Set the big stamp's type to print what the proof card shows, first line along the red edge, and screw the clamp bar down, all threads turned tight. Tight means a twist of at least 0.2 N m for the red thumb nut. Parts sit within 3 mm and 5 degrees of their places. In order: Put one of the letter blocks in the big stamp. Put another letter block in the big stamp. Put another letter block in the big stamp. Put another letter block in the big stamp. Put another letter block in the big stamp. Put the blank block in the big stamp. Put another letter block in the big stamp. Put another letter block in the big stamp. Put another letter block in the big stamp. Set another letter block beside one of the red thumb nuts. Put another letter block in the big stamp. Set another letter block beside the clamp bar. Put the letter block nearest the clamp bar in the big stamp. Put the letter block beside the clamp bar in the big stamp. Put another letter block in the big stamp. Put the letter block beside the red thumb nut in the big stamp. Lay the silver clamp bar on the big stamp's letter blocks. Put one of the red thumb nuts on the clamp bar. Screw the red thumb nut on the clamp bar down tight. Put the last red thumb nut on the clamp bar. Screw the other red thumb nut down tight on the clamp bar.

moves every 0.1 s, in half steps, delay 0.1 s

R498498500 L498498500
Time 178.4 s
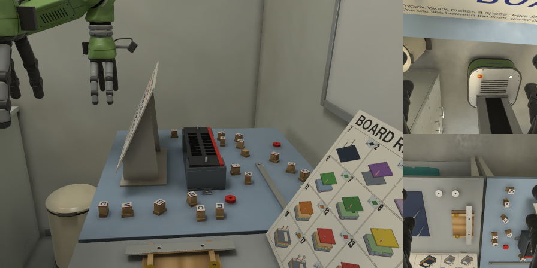C521 R431538368500600500485500599126t518426647i518574647m482574647r482426647e360503356 L436560474500600500515500401126t518574647i518426647m482426647r482574647e362513459

R498494500 L498492500
R498480500e504482500 L498480500e502480500
R496462498e502464500 L496462500e502464500
R496448498e502452500 L496448500e502452500
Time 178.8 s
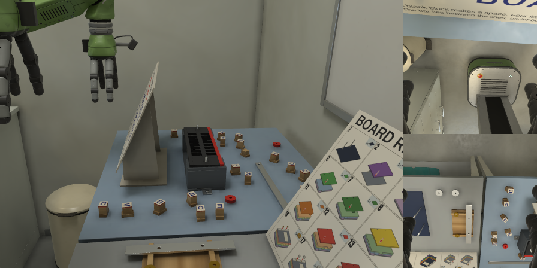C521 R431534368500600500485500599126t518426647i518574647m482574647r482426647e360499356 L436556474500600500515500401126t518574647i518426647m482426647r482574647e362509459

R496446500e504450500 L496446500e504450500
R498450500e504452500 L498450498e504452500
R498462500e504462500 L498462498e504458500
R498480500e502480500 L498480500e502476500
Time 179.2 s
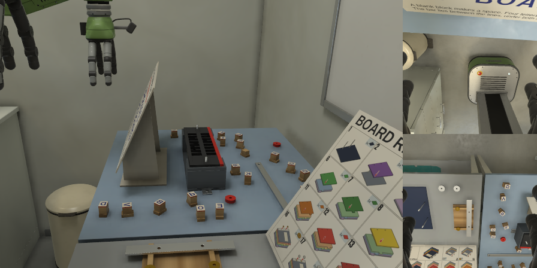C521 R431524368500600500485500599126t518426647i518574647m482574647r482426647e360489356 L436546474500600500515500401126t518574647i518426647m482426647r482574647e362499458

L498494500
hold
hold
hold
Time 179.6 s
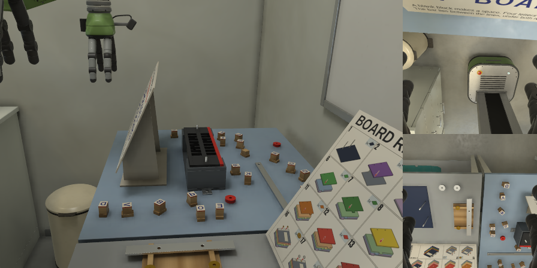C521 R431523368500600500485500599126t518426647i518574647m482574647r482426647e360488356 L436545474500600500515500401126t518574647i518426647m482426647r482574647e362498459

R518498501t500502500i500499500m500499500r500501500 L510482479t500498500i500502500m500502500r500498500
R538498503t500507500i500493500m500493500r500507500 L526464456t500493500i500507500m500507500r500493500
R548498504t500512500i500488500m500488500r500512500 L543448433t500488500i500512500m500512500r500488500
R542500503t500511500i500489500m500489500r500511500e542492505 L548444424t500489500i500511500m500511500r500489500
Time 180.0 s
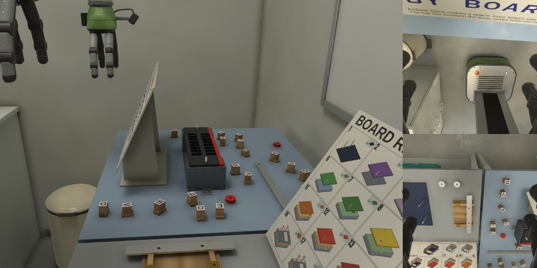C521 R437523369499600500485500599116t518434647i518566647m482566647r482434647e366487357 L441539466500600500515500401117t518566647i518434647m482434647r482566647e366493456

R526500500t500508499i500490499m500490499r500510499e526494504 L542448431t500492500i500511500m500511500r500489500
Rt500505500i500489500m500489500r500511500e510498501 L528460448t500494500i500511500m500511500r500489500
Rt500505500i500489500m500489500r500511500 L510478473t500495500i500511500m500511500r500489500
Rt500506500i500488500m500488500r500512500 Lt500495500i500511500m500511500r500489500
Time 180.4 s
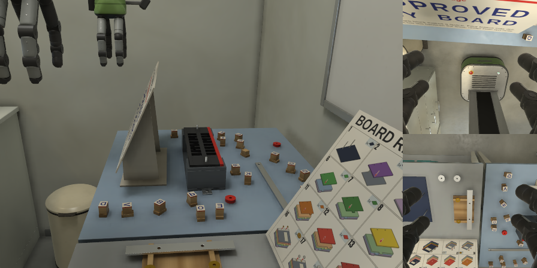C521 R442524369499600500485500599096t518442647i518554647m482554647r482446647e369486358 L448532455499600500515500401095t518557647i518446647m482446647r482554647e372485451

Rt500507500i500489500m500489500r500511500 Lt500493500i500511500m500511500r500489500
Rt500508500i500489500m500489500r500511500 Lt500492500i500511500m500511500r500489500
R500498502t500508500i500488500m500488500r500512500 Lt500491500i500511500m500511500r500489500
Rt500509500i500488500m500488500r500512500 Lt500491500i500512500m500512500r500488500
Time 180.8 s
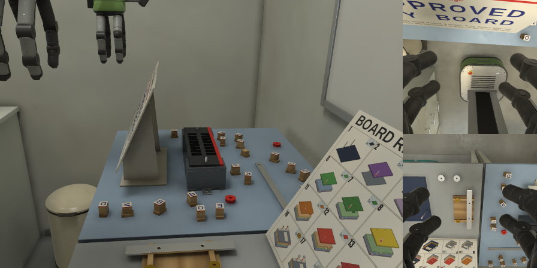C521 R441523369500600500485500599070t518453647i518539647m482539647r482461647e369487358 L448531455500600500515500401070t518547647i518461647m482461647r482539647e372484451

Rt500509500i500488500m500488500r500512500 Lt500491500i500512500m500512500r500488500 B502501500
Rt500510500i500488500m500488500r500512500 Lt500491500i500512500m500512500r500488500 B506503500
Rt500512500i500494500m500494500r500506500 Lt500489500i500506500m500506500r500494500 B512507499
Rt500512500i500494500m500494500r500506500 Lt500488500i500506500m500506500r500494500 B519511499
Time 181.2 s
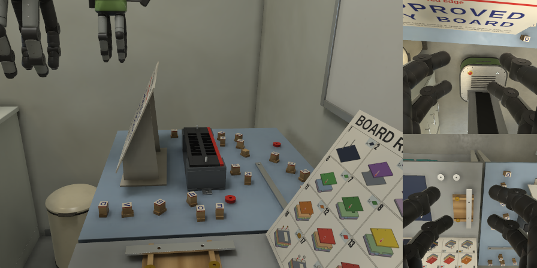C521 R442523370500600500485500599044t518466647i518525647m482525647r482475647e371486359 L450531456500600500515500401045t518535647i518474647m482474647r482526647e374484453

Rt500512500 Lt500487500i500504500m500504500r500496500 B526515498
Rt500503499i500492498m500492498r500508498 Lt500496499i500508498m500508498r500492498 B532518498
Rt500511496i500481493m500481493r500519493 Lt500489496i500519493m500519493r500481493 B537521498
Rt500502500i500498500m500498500r500502500 Lt500497499i500503499m500503499r500497499 B542524498
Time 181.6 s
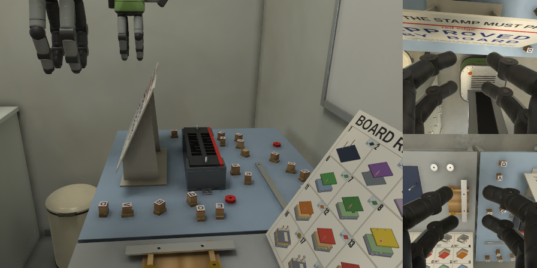C521 R454523379500600500485500599023t518477645i518516645m482516645r482484645e383487368 L462532465500600500515500401023t518523646i518484645m482484645r482516645e386484461

Rt500508498i500494498m500494498r500506498 Lt500491498i500507498m500507498r500493498 B546526497
Rt500498502i500510503m500510503r500490503 Lt500503502i500490504m500490504r500510504 B549528497
Ri500508502m500508502r500492502 B551529497
Li500492502m500492502r500508502 B553530497
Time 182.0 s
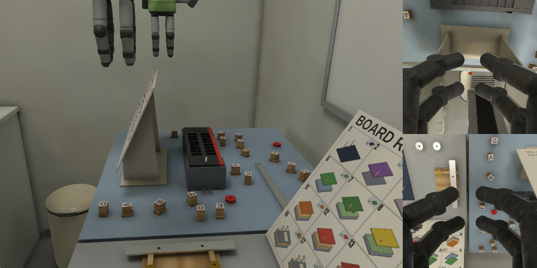C521 R470523390500600500486500599020t518480646i518516645m482516645r482484645e395486378 L478531476500600500514500401020t518519646i518484645m482484645r482516645e400484471

B554530497
B553530497
B552530497
B550529497
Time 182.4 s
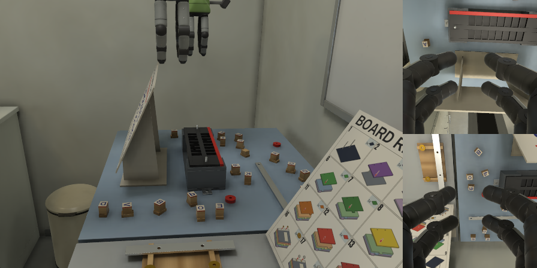C521 R490523404500600500487500599027t518478647i518522646m482522646r482478646e415486392 L499532490500600500513500401028t518522647i518478646m482478646r482522646e420484486

B547527498
B543524498
B538522498
B533519498
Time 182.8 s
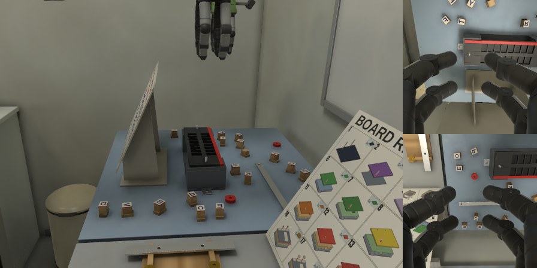C521 R509523418500600500488500599027t518478647i518522646m482522646r482478646e436486408 L519532504500600500512500401028t518522647i518478646m482478646r482522646e442484502

B528516498
B522512498
B515508499
B508504500
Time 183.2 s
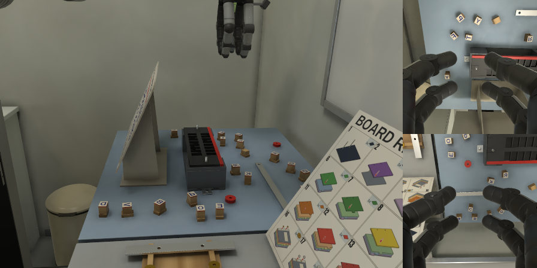C521 R518523424500600500488500599027t518478647i518522646m482522646r482478646e445486414 L528532510500600500512500401028t518522647i518478646m482478646r482522646e451484508

hold
hold
hold
hold
